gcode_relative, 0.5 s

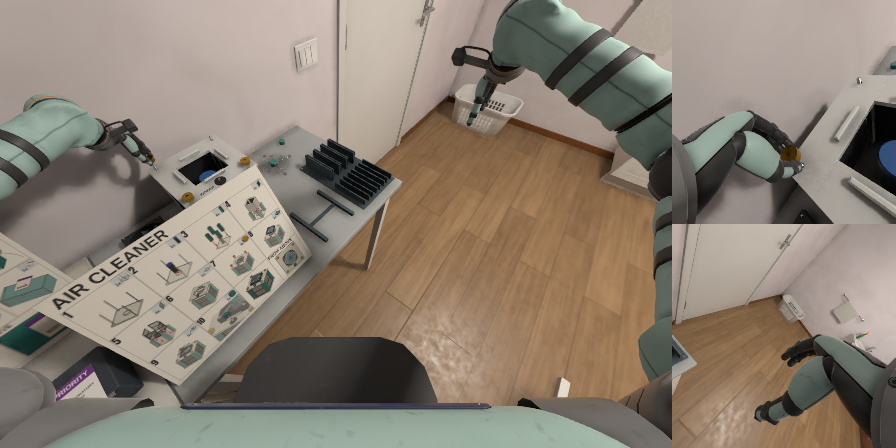R 620 -321 326, -3 0 -100, 84 -54 -3, 69, tips 12 -2 104, 18 80 105, 3 80 105. L 597 501 212, 10 -17 -98, -86 -52 0, 18, tips 13 -23 104, 18 -55 106, 3 -53 106. Base. Head 0 52. Camera 102 1 620, 57 0 -82, 0 -100 0

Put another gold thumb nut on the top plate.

T1 G91 G1 X0.0 Y0.0 Z0.0 A0.0 B0.0 C0.0 S68.6
T2 G91 G1 X-0.9 Y-0.2 Z-14.3 A0.0 B0.0 C0.0 S3.1
